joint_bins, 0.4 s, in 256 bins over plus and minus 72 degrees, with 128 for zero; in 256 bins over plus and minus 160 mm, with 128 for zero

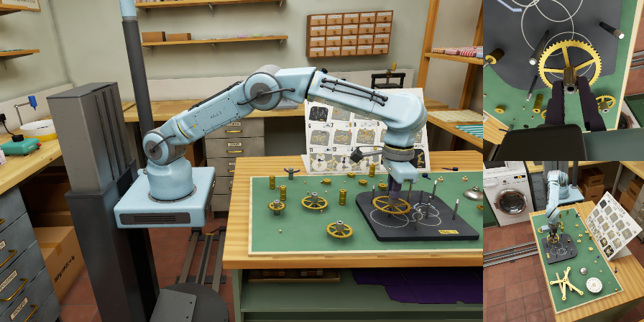R joints 25 56 8 50 -33 88 -42, 691 -250 100, -1 0 -100, -4 -100 0, 17. Torso joints 521. Base. Camera 362 -967 482, -6 92 -38, 100 4 -5

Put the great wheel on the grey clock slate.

128 129 128 130 129 125 130 0 128 128 128 128
